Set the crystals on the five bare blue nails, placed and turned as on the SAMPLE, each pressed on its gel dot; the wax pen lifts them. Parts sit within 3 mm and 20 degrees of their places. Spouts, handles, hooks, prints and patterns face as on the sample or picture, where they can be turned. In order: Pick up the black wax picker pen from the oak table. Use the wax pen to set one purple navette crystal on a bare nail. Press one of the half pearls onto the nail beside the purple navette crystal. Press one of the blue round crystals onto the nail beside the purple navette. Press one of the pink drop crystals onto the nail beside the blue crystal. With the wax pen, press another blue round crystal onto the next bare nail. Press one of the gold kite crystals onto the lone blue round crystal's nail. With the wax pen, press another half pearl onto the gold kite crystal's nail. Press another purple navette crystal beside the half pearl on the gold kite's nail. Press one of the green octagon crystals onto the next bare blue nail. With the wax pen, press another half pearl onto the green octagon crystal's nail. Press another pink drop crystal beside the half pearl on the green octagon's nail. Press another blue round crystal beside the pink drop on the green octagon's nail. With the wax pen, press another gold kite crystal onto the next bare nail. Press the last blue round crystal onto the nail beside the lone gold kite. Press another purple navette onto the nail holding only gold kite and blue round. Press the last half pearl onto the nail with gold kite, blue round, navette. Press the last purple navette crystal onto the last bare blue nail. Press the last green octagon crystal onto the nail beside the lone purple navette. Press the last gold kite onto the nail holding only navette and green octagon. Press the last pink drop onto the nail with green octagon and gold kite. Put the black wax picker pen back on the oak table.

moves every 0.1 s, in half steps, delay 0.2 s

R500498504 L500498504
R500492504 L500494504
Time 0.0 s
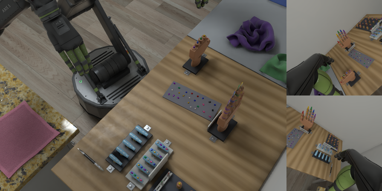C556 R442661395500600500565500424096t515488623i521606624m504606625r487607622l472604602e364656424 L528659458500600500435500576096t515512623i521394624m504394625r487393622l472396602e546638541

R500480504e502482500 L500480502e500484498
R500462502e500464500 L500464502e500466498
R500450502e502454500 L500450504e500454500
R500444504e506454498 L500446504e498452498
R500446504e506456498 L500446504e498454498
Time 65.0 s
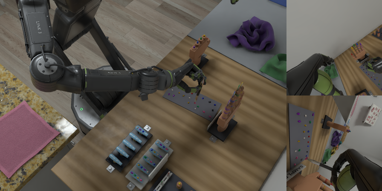C556 R540703395586542471528510596001t517539607i518556610m504555615r490543556l478542551e423654375 L546637433500600500423500564096t515512623i521394624m504394625r487393622l472396602e549616518

R475496483498538500500
R473498483498538500500
R473498481500538500500
R475498481500538500500e512492503
R473498481498538500500e504512502
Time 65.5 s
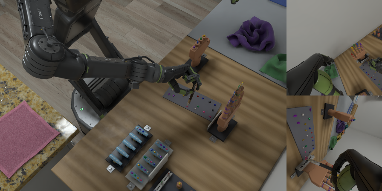C556 R532703388569541440562510578001t517539607i518556610m504555615r490543556l478542551e429634374 L546637433500600500423500563096t515512623i521394624m504394625r487393622l472396602e549616518

R473500481498536500500e498524500
R473496481500538500500
R473500481500538500500
R475496483500538500500
R473498483500536500500
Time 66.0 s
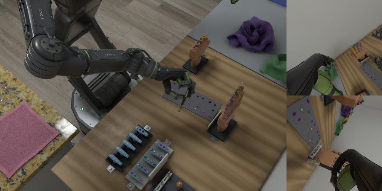C556 R524704382544542420585510552001t517539607i518556610m504555615r490543556l478542551e430637374 L546637433500600500423500564096t515512623i521394624m504394625r487393622l472396602e549616518

R473498483500536500500
R473498481498538500500e523506509
R473498479498538500500
R473498481500538500500
R471498482500538500500
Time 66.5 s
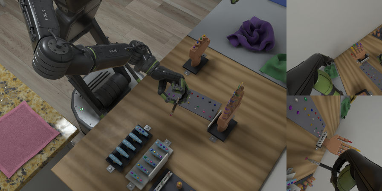C556 R517704376517542411597510523001t517539607i518556610m504555615r490543556l478542551e433639375 L546637433500600500423500563096t515512623i521394624m504394625r487393622l472396602e549616518

R471498482500536500500
R471498480500536500500
R471498480498538500500e521510511
R471498482498538500500
R473498481500536500500
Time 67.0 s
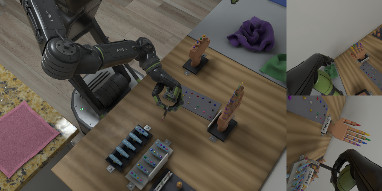C556 R507704370482542411598510485001t517539607i518556610m504555615r490543556l478542551e438643378 L546637433500600500423500564096t515512623i521394624m504394625r487393622l472396602e549616518

R471500482500538500500e519506511
R469500482500538500500e521500511
R471500480500536500500
R471502482500536500500
R471506484500536500500
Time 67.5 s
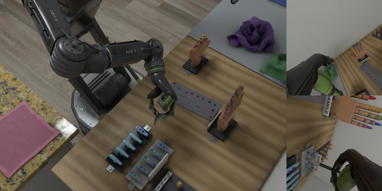C556 R498704365453541422587510452001t517539607i518556610m504555615r490543556l478542551e442645380 L546637433500600500423500564096t515512623i521394624m504394625r487393622l472396602e549616518

R473508483500532500500
R479510487498526500500
R486510493498522500500
R490510497500518500500
R494508496500514500500
